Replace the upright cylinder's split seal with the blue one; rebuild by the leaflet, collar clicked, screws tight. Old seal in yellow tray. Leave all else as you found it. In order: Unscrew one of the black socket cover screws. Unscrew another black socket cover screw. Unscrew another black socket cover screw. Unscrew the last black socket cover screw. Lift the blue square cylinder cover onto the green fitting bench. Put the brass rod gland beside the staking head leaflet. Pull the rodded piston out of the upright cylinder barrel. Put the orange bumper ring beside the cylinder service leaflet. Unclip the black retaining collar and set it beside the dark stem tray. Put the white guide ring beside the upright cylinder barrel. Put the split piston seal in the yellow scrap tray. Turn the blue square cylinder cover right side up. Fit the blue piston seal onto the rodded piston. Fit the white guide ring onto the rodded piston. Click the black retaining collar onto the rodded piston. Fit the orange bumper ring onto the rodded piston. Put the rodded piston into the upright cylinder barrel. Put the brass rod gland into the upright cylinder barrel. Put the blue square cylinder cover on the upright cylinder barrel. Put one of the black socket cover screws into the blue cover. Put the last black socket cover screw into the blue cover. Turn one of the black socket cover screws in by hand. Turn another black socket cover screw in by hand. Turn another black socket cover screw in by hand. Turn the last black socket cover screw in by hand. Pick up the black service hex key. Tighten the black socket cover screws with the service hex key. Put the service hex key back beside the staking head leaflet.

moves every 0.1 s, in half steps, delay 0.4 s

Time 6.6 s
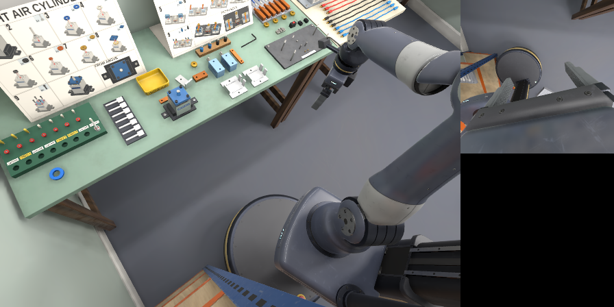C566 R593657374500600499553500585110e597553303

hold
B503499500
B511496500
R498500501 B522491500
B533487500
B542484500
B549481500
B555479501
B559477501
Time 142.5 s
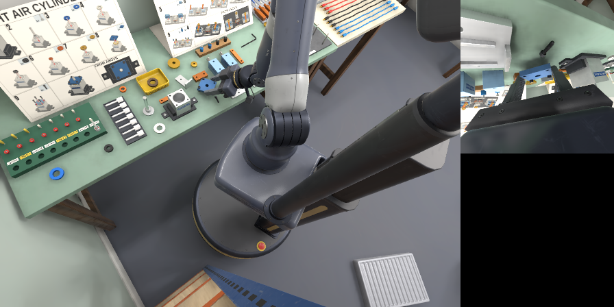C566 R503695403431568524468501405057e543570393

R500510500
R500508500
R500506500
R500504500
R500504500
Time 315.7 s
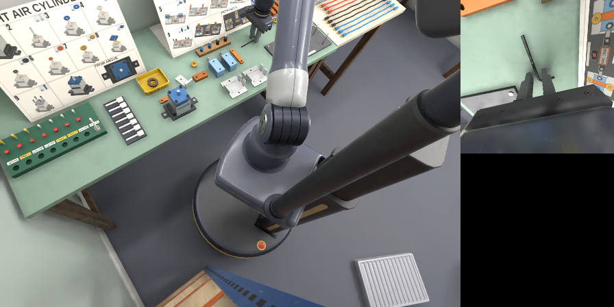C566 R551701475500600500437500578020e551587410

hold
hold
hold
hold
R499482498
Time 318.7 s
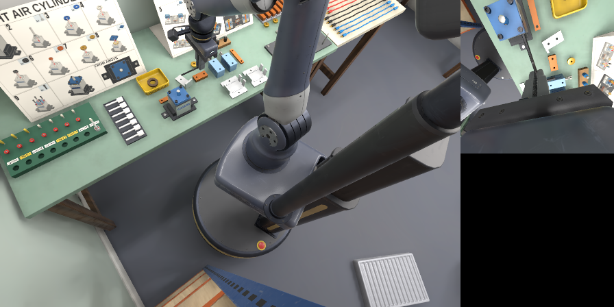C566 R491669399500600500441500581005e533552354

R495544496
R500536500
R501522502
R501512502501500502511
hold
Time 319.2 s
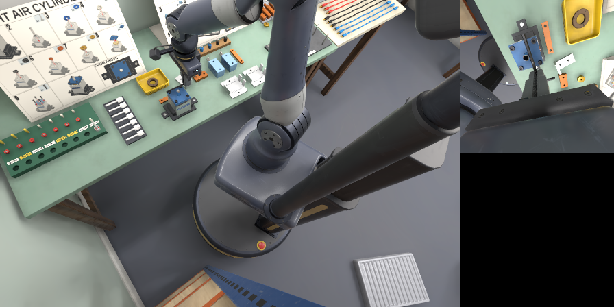C566 R483676389500600500442500582005e527554355

R502500499500500500500
hold
hold
hold
hold
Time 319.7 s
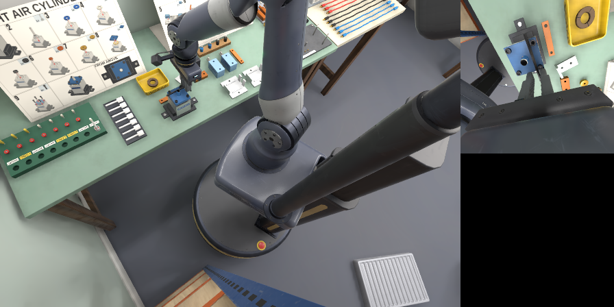C566 R483680389500600500442500582016e525555356

hold
hold
hold
hold
hold
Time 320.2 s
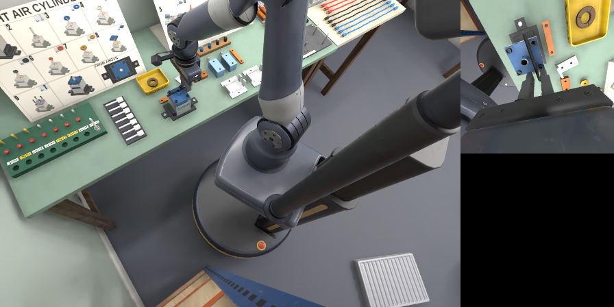C566 R483680389500600500442500582016e525555356

R501500502
hold
hold
hold
hold
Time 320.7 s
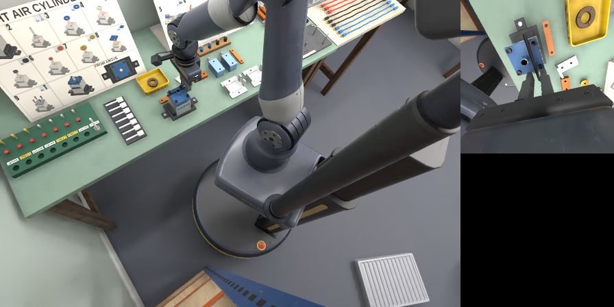C566 R483680389500600500442500582016e525555356

R507500503500500500508
R512502507
R513510508
R509518506
R507514503
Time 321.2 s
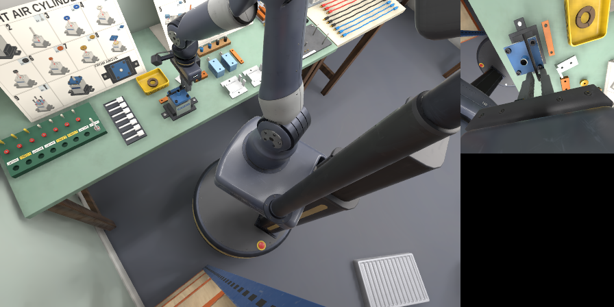C566 R484680389500600500442500582017e525555356

hold
hold
R500498500500500500476
hold
hold
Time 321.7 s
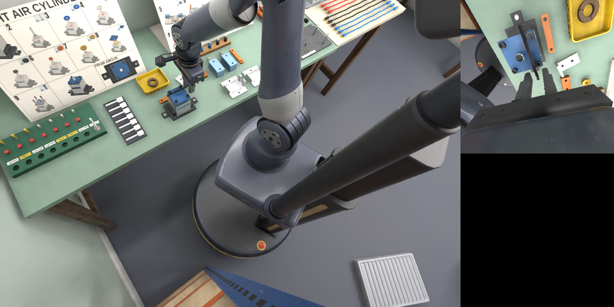C566 R486683391500600500442500582024e524555358

hold
hold
hold
hold
hold
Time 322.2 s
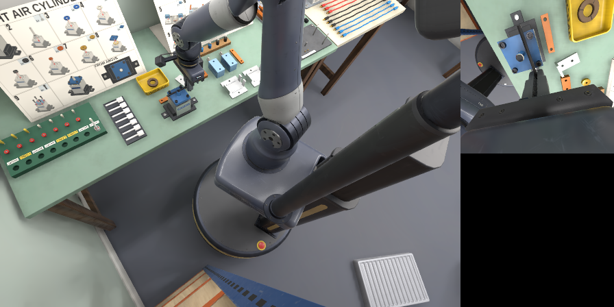C566 R486683391500600500442500582005e524555358

R502484499
R502464499
R500440500
R497426499
R478436493
R462462486
R461490487
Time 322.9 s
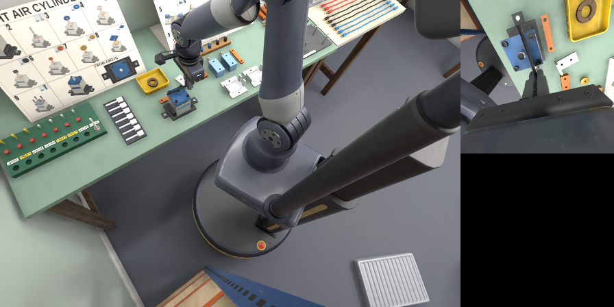C566 R486677390500600500442500582004e529553354

R470508491
R484512494
R493506497
R497502499
hold
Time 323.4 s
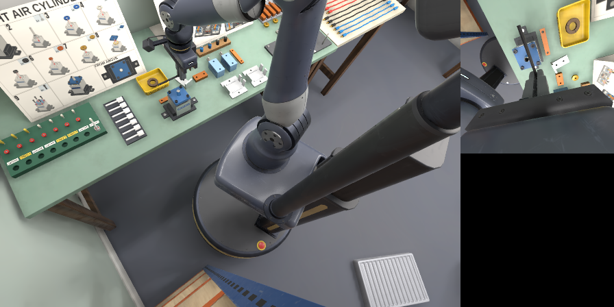C566 R478667388500600500442500581004e529552351

hold
hold
hold
hold
hold
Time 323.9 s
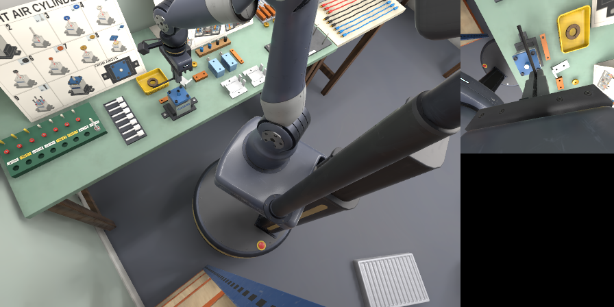C566 R477668388500600500442500582004e528553352

R506508501
R509518503
R507522503
R503520501
R501512502
R501506502
hold
R502500499
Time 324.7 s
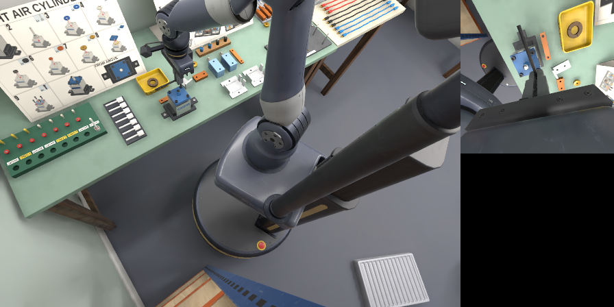C566 R478673388500600500442500582004e526554353

hold
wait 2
R500502500500508500500
R500504500500516500500
R499504503500526500500
R499504503500536500500
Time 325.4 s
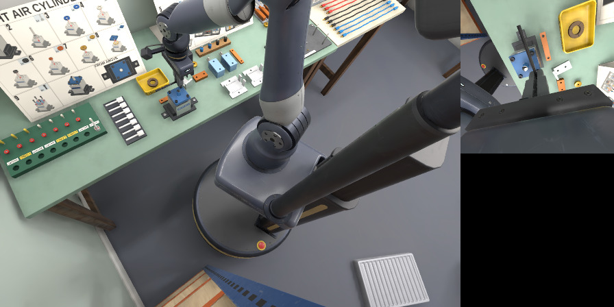C566 R478673388500600500442500582004e526554354

R501504502500540500500
R501504502501540502500
R502504503500540500500
R502504503500540500500
R502504503500540500500
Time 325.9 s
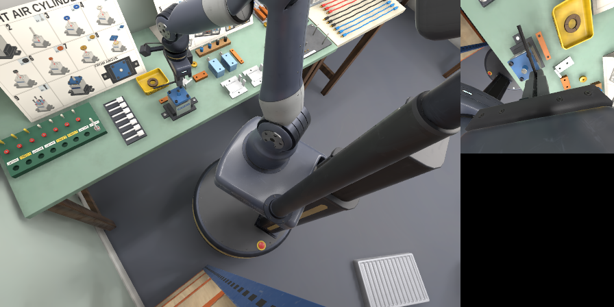C566 R477674388500600500462500592004e525554354

R502504503500540500500
R502504503500540500500
R502506503500540500500
R502504503500540500500
R502504503500540500500
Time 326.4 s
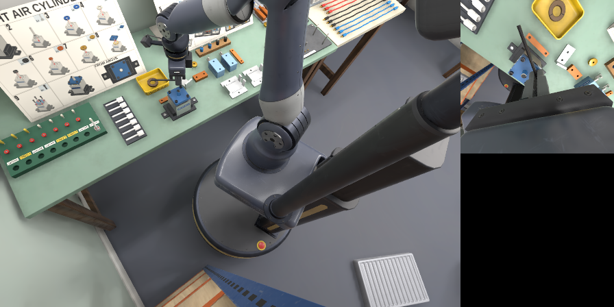C566 R477674389500600500498500600004e525554354

R502504503500540500500
R502504503500538500500
R502502503500540500500
R502500503501540502500
R504502502501538502500
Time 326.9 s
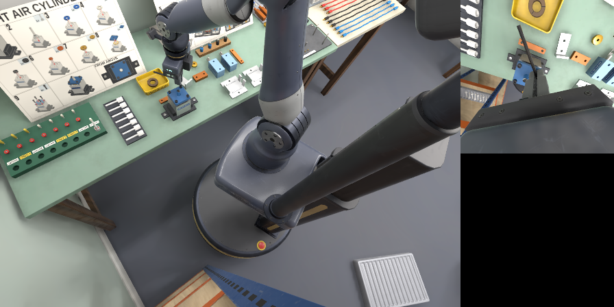C566 R477674389500600500534500594004e525554355

R504502502500540500500
R504504502500540500500
R504504502500540500500
R504504502500540500500
R504504502500540500500
